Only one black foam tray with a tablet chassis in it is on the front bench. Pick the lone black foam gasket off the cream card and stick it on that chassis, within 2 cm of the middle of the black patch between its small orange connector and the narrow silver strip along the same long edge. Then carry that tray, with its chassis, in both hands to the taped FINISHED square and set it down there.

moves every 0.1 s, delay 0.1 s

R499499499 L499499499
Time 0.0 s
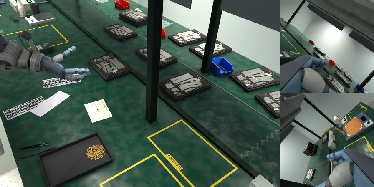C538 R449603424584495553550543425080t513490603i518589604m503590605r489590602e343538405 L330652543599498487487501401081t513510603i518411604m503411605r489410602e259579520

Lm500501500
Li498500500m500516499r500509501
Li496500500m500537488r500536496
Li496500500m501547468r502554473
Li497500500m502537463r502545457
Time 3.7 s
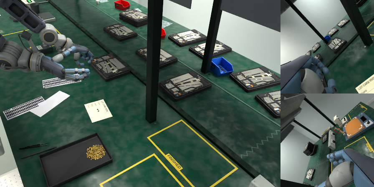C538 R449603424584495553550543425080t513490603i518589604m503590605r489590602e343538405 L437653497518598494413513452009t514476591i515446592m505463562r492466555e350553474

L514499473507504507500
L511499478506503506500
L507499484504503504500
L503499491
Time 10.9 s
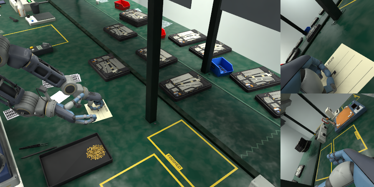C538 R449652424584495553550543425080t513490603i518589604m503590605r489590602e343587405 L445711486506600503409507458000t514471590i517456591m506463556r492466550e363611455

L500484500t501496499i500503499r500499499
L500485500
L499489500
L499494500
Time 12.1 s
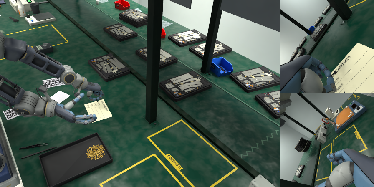C538 R449652424584495553550543425080t513490603i518589604m503590605r489590602e343587405 L443702497506600503410507457000t515471591i517456592m506463556r492465550e359607459

L490488553500497500500
L490489553500497500500
L490491553500497500500
L490494555500497500500
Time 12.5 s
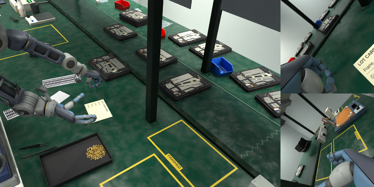C538 R449652424584495553550543425080t513490603i518589604m503590605r489590602e343587405 L439697522505600503412506453000t515471591i517456592m506463557r492465550e354606478

L491495555500497499500
L490496554500497499500
R499499499 L490497554500498500500
L490499554500498500500
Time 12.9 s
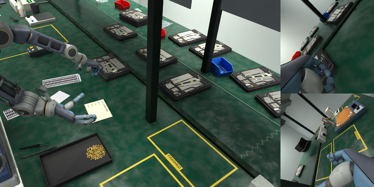C538 R449652424584495553550543425080t513490603i518589604m503590605r489590602e343587405 L435696546506600504414507449000t515471591i517456592m506463557r492465550e352610493

L490501554500497500500
L490502554500497500500
L490503554500497500500
L490505553501497499500
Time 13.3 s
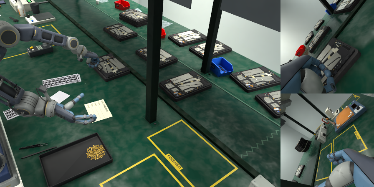C538 R449652424584495553550543425080t513490603i518589604m503590605r489590602e343587405 L431697570505600503416506446000t515471591i517456592m506463557r492465550e351619506

L491506550501497499500
L492506545
L493506538500498500500
L495504527
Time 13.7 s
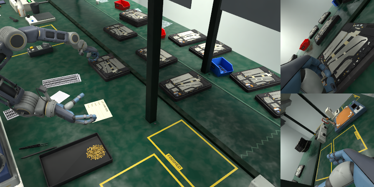C538 R449652424584495553550543425080t513490603i518589604m503590605r489590602e343587405 L429700587505600504418507443000t515471591i517456592m506463557r492465550e351628515

L496502517t500497498
L498500508
L499500502m500500499
hold
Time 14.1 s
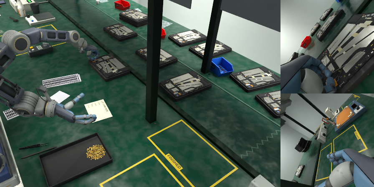C538 R449652424584495553550543425080t513490603i518589604m503590605r489590602e343587405 L427701594505600504418507443000t514471590i517456592m506463557r492465550e351634520

Li500503498r500500499
Lt501496498
hold
hold
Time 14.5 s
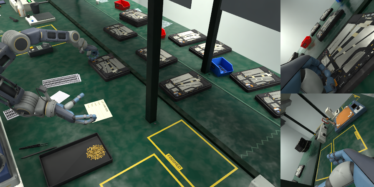C538 R449652424584495553550543425080t513490603i518589604m503590605r489590602e343587405 L427701594505600504418507442000t514471590i516456592m506463556r492465550e351634520

L500498498t500497498
Lt500497499
L500499499
Lm500500501r500500501
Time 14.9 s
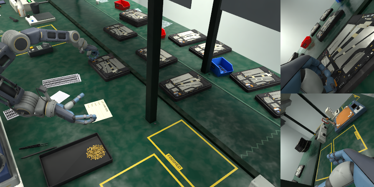C538 R449652424584495553550543425080t513490603i518589604m503590605r489590602e343587405 L428701594505600504418507442000t514471590i516456592m506463556r492465550e351634520

hold
L500502500
L500509500
L501513500
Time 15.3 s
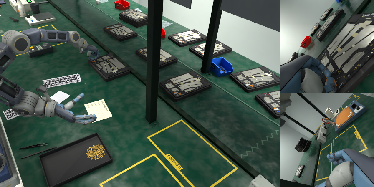C538 R449652424584495553550543425080t513490603i518589604m503590605r489590602e343587405 L428703594505600504418507443000t514471590i516456592m506463557r492465550e351635520

L500512500
L500507500
hold
hold
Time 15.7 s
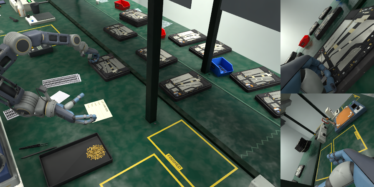C538 R449652424584495553550543425080t513490603i518589604m503590605r489590602e343587405 L428707594505600504419507442000t514470590i516457591m506463557r492465550e352637521

L499499499
Lt500498500
hold
Lt500499500m500500501r500500501
Lt500502500i499496501m500500502r500501502
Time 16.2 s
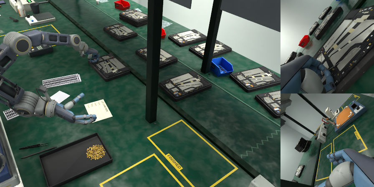C538 R449652424584495553550543425080t513490603i518589604m503590605r489590602e343587405 L428707594505600504418507442000t515468590i516458591m506463557r492465550e352637521

Lt500505500i499491501r500501504
Lt500506501i498490501m500500502r500501504
Lt500505501m500500502
Lt500504501
